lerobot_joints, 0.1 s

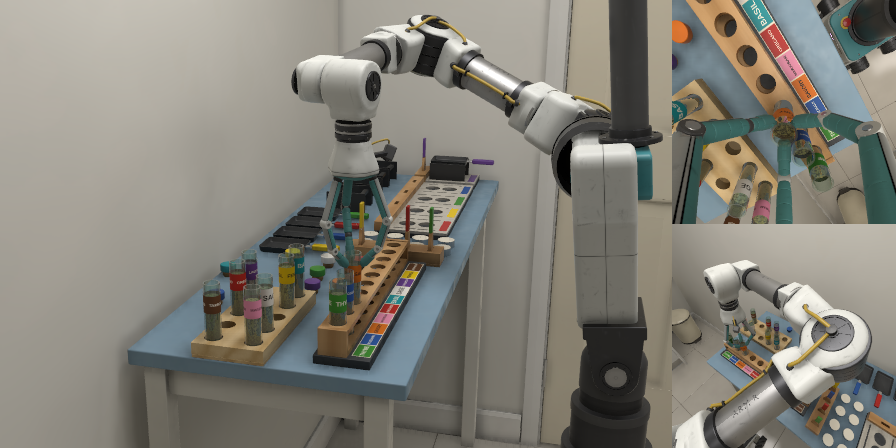R joints 122 29 -104 108 -68 83 139, 431 -14 987, 0 0 -100, -44 90 0, 22, tips 0 -18 198, 15 9 199, -14 9 198. Torso joints 273. Base. Camera 96 1334 1467, 25 -92 -29, -97 -26 0
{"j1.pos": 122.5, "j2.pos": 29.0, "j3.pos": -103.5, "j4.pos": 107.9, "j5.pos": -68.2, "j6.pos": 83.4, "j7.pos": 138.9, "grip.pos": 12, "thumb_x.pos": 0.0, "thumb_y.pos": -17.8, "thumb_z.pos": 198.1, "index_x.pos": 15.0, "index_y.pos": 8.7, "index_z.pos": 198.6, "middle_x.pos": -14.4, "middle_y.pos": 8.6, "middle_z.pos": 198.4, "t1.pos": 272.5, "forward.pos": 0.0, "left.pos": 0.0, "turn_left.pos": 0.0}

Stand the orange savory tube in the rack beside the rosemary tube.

{"j1.pos": 121.2, "j2.pos": 29.0, "j3.pos": -104.3, "j4.pos": 108.6, "j5.pos": -69.7, "j6.pos": 82.0, "j7.pos": 139.5, "grip.pos": 4, "thumb_x.pos": 0.0, "thumb_y.pos": -6.2, "thumb_z.pos": 194.4, "index_x.pos": -3.0, "index_y.pos": -1.8, "index_z.pos": 191.9, "middle_x.pos": 3.4, "middle_y.pos": -2.0, "middle_z.pos": 191.7, "t1.pos": 272.6, "forward.pos": 0.1, "left.pos": -0.1, "turn_left.pos": 0.0}
